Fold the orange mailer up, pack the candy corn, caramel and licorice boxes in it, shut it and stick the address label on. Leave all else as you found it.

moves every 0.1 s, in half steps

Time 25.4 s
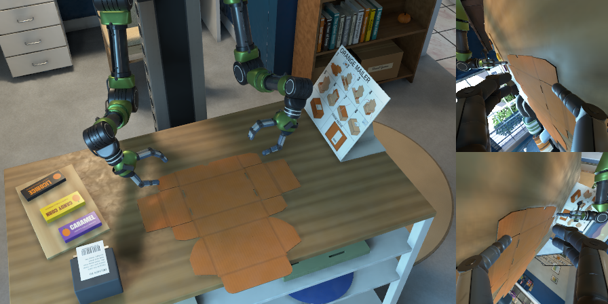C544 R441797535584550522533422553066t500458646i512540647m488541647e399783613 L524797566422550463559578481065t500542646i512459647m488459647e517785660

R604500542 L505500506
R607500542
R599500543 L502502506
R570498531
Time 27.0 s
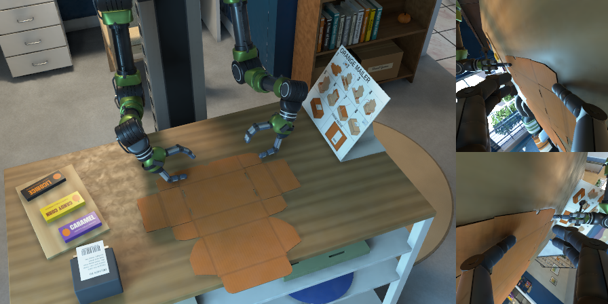C544 R461802542583551521533423555058t500466644i512540647m488541647e404785621 L521801565423551462560578482065t500542645i512459647m488459647e515786662

Rt500487501 L487498498
Rt500485501 L489492496
Rt500484501 L489486496
Rt500483501 L489478496
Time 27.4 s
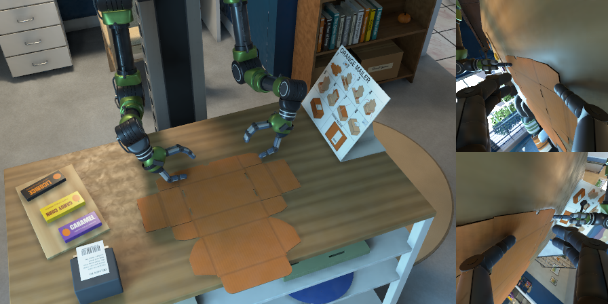C544 R461801542583551521533423555058t500465644i512540647m488541647e404786621 L520799565423551462560578483069t500546645i512459647m488459647e515786661

Rt500481501 L489472496
Rt500480501 L486470496t500495501
Rt500479501 L482468495t500494501
Rt500478500 L476468491t500493501
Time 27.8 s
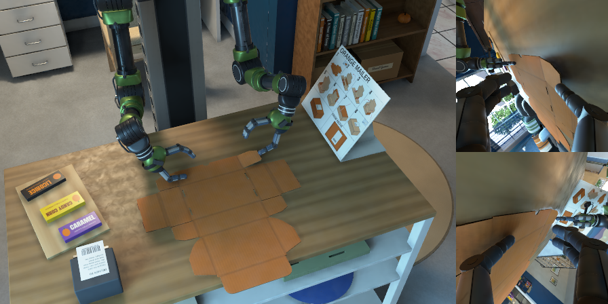C544 R461801542583551521533423555060t500463645i512540647m488541647e404786621 L519794565423551462561578483070t500547646i512459647m488459647e515785660

Rt500478500 L472466490t500491500
Rt500477499 L467468487t500490500
Rt500476499 L460468485t500490500
Rt500475499 L453472483t500492500
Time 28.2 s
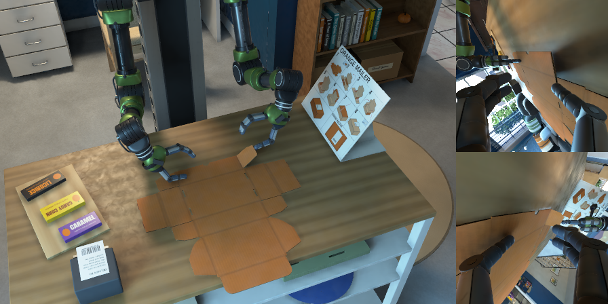C544 R461801543583551521533423555061t500462645i512540647m488541647e404785620 L515788563423552462561577482062t500539645i512459647m488459647e515785657

Rt500474499 L444478482
L445478480
Rt500473499 L443486481t500502501
Rt500472498 L440496478t500503501
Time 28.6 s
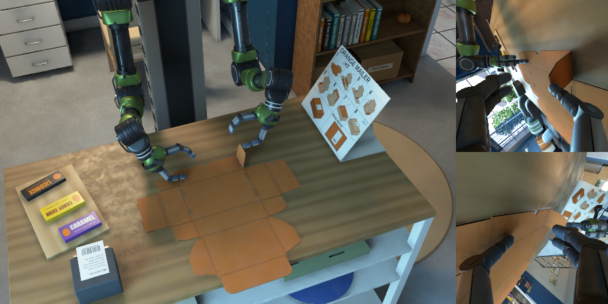C544 R461801543584551522532423555061t500462645i512540647m488541647e404786621 L506785560422551462560578482060t500537645i512459647m488459647e513784655

Rt500471498 L440510478t500504501
Rt500470498 L440524478t500504500
Rt500469497 L447536480t500504500
L456546483t500503500
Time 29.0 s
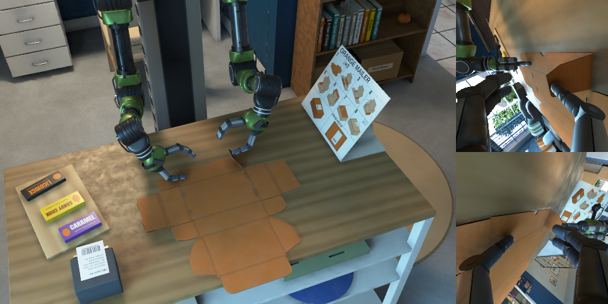C544 R461801543584550522532423555062t500462645i512540647m488541647e404786620 L496789556422550463559578482064t500541646i512459647m488459647e511785655

Rt500468497 L464550486t500503500
Rt500468497 L472550490
Rt500467496 L481546493
R500516503 L489540496
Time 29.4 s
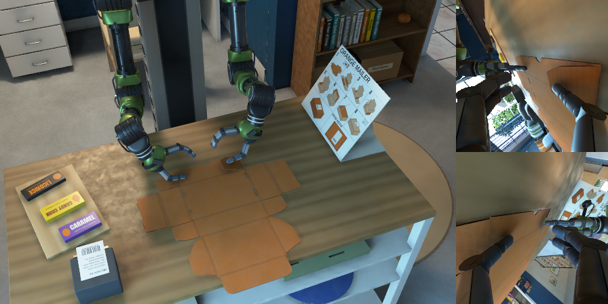C544 R461801543584550522532423555062t500461645i512540647m488541647e404785620 L492797555422550463559579482066t500542646i512459647m488459647e509785657

R499502501t500466496 L495534497
R490488498 L496526498t500502500
R457482485 L494522500t500505500
R417482467t500472495 L493518501t500509500
